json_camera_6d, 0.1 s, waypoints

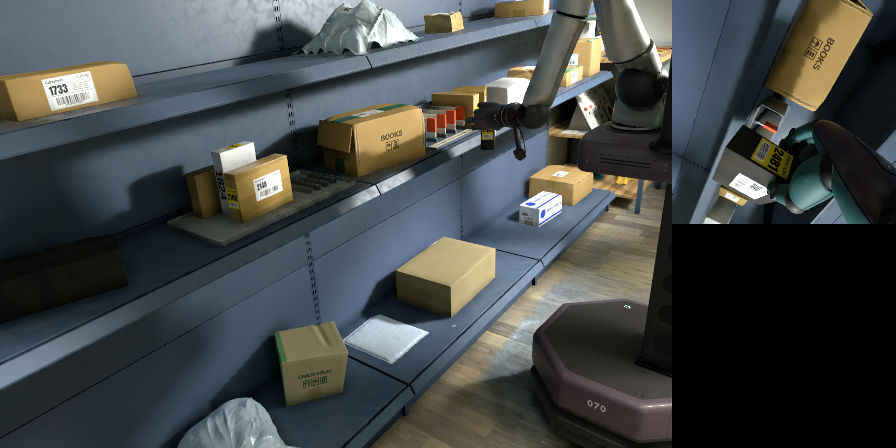R 444 -296 1527, 30 -18 94, -95 -1 30, 32, tips 16 22 124, 25 69 126, 5 69 125, -10 43 56, -22 42 51. Base. Camera 1258, -10 -92 -39
{"arm": {"position": [0.444, -0.296, 1.527], "rotation": [0.041, 0.984, 0.171, -0.954, -0.012, 0.298], "gripper": 0.032, "thumb": [0.016, 0.022, 0.124], "index": [0.025, 0.069, 0.126], "middle": [0.005, 0.069, 0.125], "ring": [-0.010, 0.043, 0.056], "little": [-0.022, 0.042, 0.051]}, "base": [0.000, 0.000, 0.000]}

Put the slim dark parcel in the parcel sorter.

{"arm": {"position": [0.453, -0.291, 1.555], "rotation": [0.005, 0.998, -0.070, -0.975, 0.021, 0.222], "gripper": 0.017, "thumb": [0.019, 0.060, 0.110], "index": [0.021, 0.046, 0.118], "middle": [0.005, 0.050, 0.117], "ring": [-0.011, 0.043, 0.056], "little": [-0.021, 0.040, 0.052]}, "base": [-0.001, 0.000, 0.000]}
